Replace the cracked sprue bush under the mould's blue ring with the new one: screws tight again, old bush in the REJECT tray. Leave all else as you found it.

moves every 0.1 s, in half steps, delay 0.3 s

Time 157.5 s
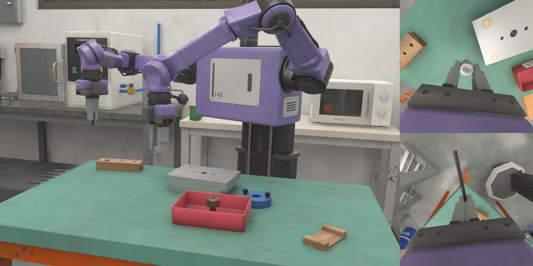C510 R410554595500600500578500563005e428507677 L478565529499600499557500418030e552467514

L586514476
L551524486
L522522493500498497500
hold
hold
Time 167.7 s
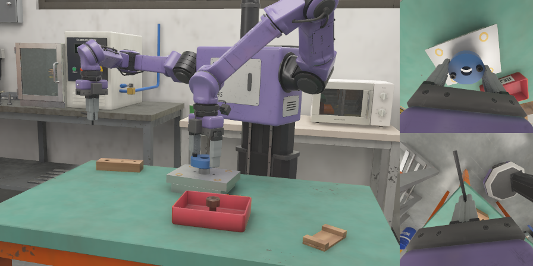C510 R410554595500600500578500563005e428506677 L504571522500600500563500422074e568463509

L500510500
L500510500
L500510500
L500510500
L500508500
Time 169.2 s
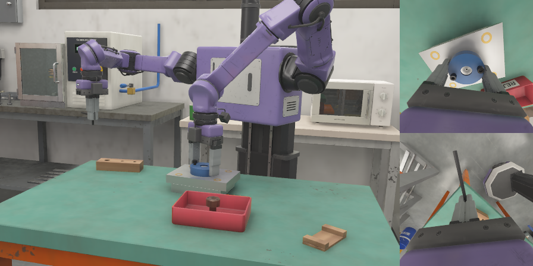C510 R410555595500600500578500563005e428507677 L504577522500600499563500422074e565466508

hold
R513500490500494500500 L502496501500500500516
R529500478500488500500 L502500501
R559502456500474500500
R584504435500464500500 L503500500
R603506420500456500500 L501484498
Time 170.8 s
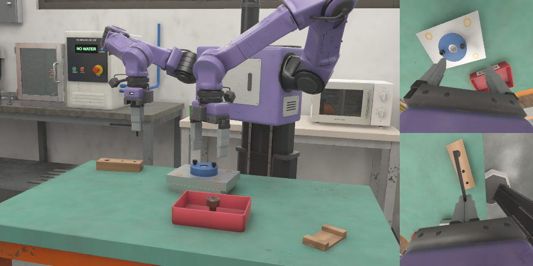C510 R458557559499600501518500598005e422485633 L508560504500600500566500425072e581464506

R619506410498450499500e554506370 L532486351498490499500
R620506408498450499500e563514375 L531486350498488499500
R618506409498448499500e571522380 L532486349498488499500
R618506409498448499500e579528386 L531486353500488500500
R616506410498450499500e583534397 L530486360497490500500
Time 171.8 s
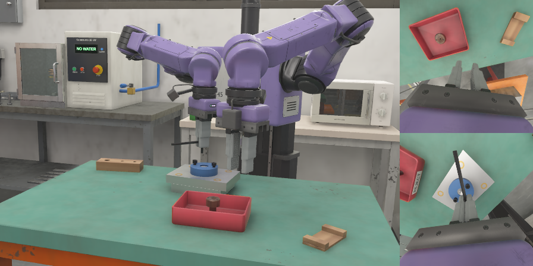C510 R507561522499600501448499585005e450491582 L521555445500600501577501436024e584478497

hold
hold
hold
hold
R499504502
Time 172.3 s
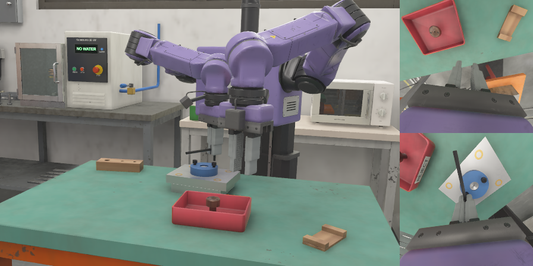C510 R511564519500600500442500582005e454493579 L521554443500600500577500436024e583479496

R499510502
R499514502
R499514502
R499510502
hold
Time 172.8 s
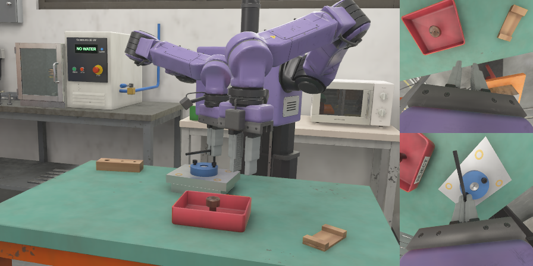C510 R511565519500600500443500582005e454494579 L521554443500600500577500436024e583479496

hold
L500500500
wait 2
R500502500500534500500e502492501
R500502500500570500500
R500502500499596502500e513466503
R500502500499598502500
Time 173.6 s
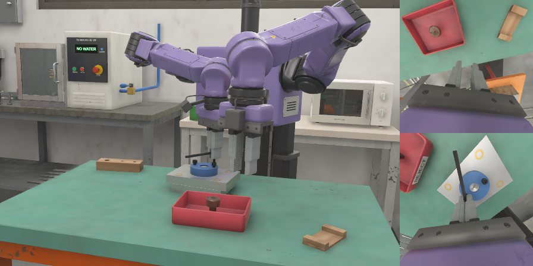C510 R511566519500600500443500582005e454494578 L521554443500600500577500436024e583479496

R500502500500570500500
R500502500500540500540
R500502500500518500540 L500500500
R500500500500508500540
R500498500500504500540
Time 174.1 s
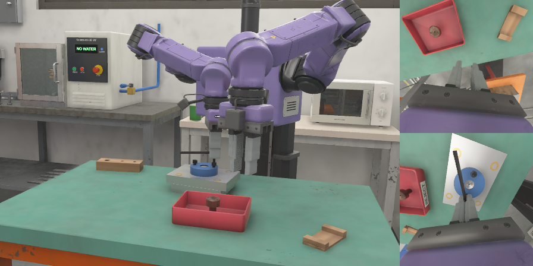C510 R511566519500600500499500600008e457488579 L521554443500600500577500436024e583479496

R500498500500502500540
R500498500500500500512
hold
hold
hold
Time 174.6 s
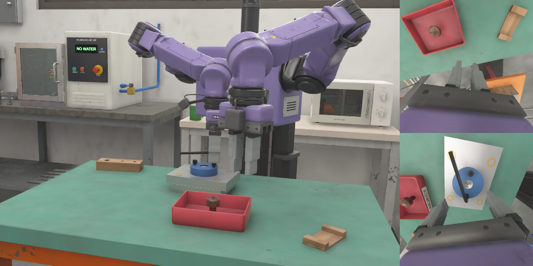C510 R511567519500600500505500600094e457487579 L521554443500600500577500436024e583479496

hold
R458500509500496500500e466506518
R418500525500492500500e434506541
R398502573500488500500e404494573
R417502621500484500500e402480593
R493500644500482500500e439470571
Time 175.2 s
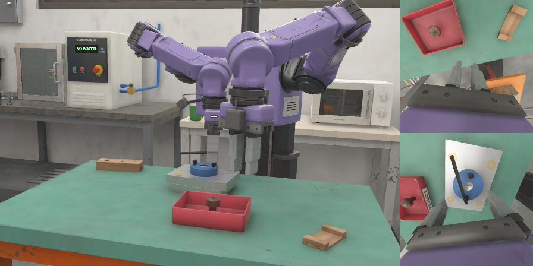C510 R505566520500600500503500600094e452488582 L522555443500600500577500436024e583479496

R577498632500480500500e493468523
R645500571502480501500e560474457
R669502500503480500500e605494414
R631502420503480500500e612524406
R566500367501482498500e586548424
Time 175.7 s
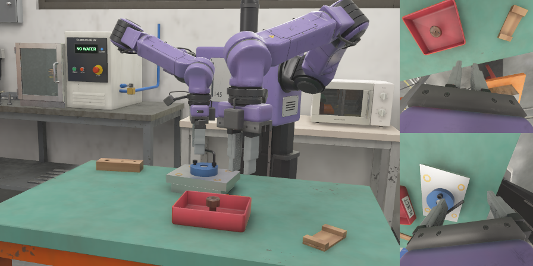C510 R507566544500600499490501600094e443482591 L521554443500600500577500436024e583479496

R466500355501482498500e528558461
R381500377498482499500e473550498
R326502446498480499500e414534542
R317502520498480499500e381516580
R374500598498482499500e382494601
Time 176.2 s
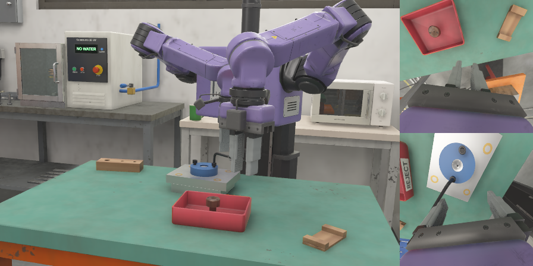C510 R516567522500600501476499597094e457490578 L522555443500600500577500436024e583479496

R453500644499482502500e411480595
R555500642499482502500e469470545
R629500608502480501500e533470480
R661500527502480501500e583486424
R648502450503480503500e610506402
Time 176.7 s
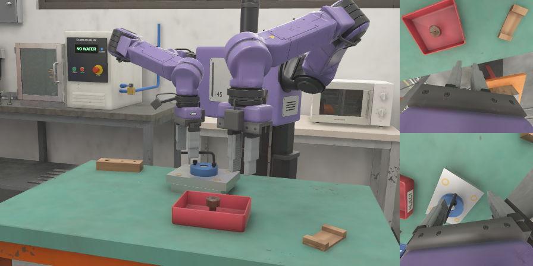C510 R495567538501600499463501593094e437490595 L521554443500600500577500436024e583479496

R580502379503482500500e594534415
R499502344501482498500e561554441
R405500358500482497500e500552484
R342500407498482499500e451544521
R326500491498482499500e404522566
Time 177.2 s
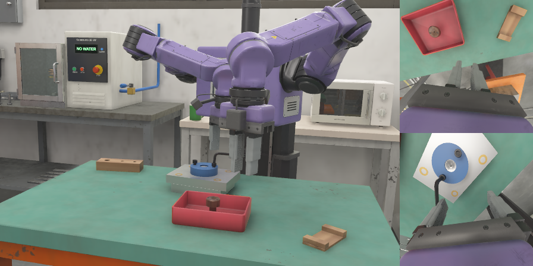C510 R518567528499600501450499586094e454492579 L522554443500600500577500436024e583479496

R354502570497482500500e387504595
R437500633497480500500e403486598
R522500656499480502500e440476573
R606500625502480501500e501474508
R653500565502482501500e557480446
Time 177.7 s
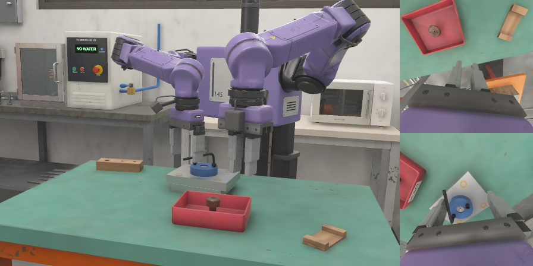C510 R489567527501600499438501579094e437496591 L521555443500600500577500436024e583479496

R650500473503482500500e596498406
R608502395503482500500e609520401
R523502344501482498500e581542427
R440500336498480499500e544550458
R366500383498482499500e486542501
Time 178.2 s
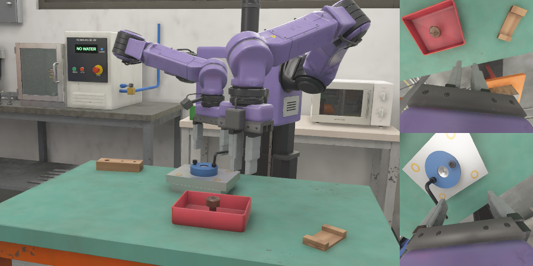C510 R513567535499600500428500569094e447494583 L522554443500600500577500436024e583479496

R330500452498482499500e434528543
R350502546498482499500e396512582
R406500619497480500500e389494605
R498500656499480502500e420482587
R577500650500482500500e465480544
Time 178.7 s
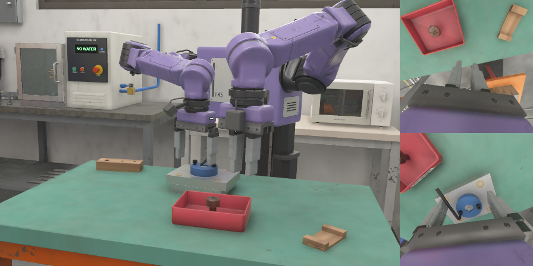C510 R491568515501600500419500558094e444501584 L521555442500600500577500436024e583479496

R634500586502482501500e530480471
R654502505502482501500e580490419
R619502410502480501500e606512398
R562500348503480500500e608534408
R483500338501482498500e575540440
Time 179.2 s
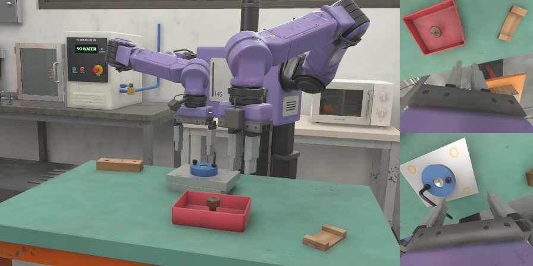C510 R504568538500600499411500546094e439498589 L521554443500600500577500436024e583479496

R424500367500484497500e535538472
R403500422498488499500e496526499
R412500467497492500500e472514518
R444500494497494500500e473508516
hold
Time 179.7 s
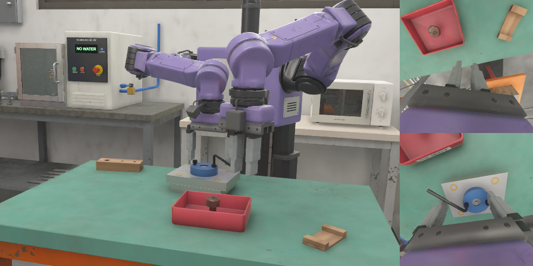C510 R503568510500600501406500534094e453505577 L521555443500600500577500436024e583479496

hold
hold
hold
hold
hold
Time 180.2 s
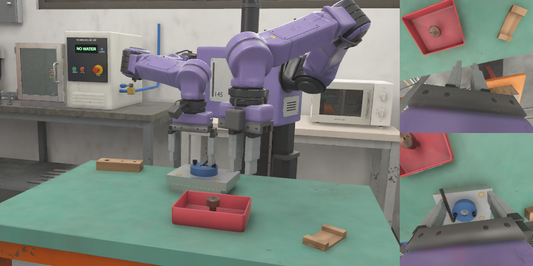C510 R496568510500600500405500532094e449506579 L521554443500600500577500436024e583479496

hold
hold
R512500508500502500500
R528500519503502500500
R555500534504502498500
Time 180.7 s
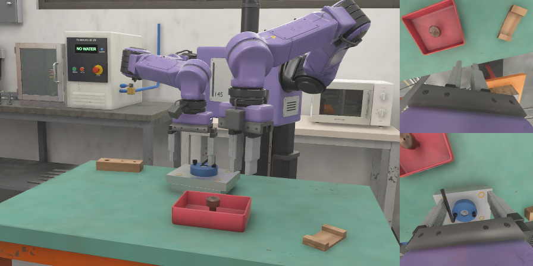C510 R496568510500600500405500532094e449506579 L521554443500600500577500436024e583479496

R574498545505502497500e516488490
R572500545504504498500e516490490
R555500537504504498500e512496492
R531500522
hold
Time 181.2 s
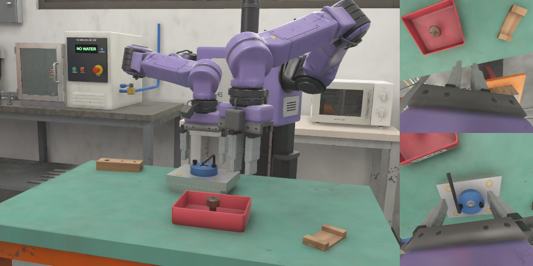C510 R507568516501600502406500534094e452503578 L521555443500600500577500436024e583479496

hold
hold
R500500500500500500460
R500498500500500500460
R500498500500500500460
R500500500500500500460
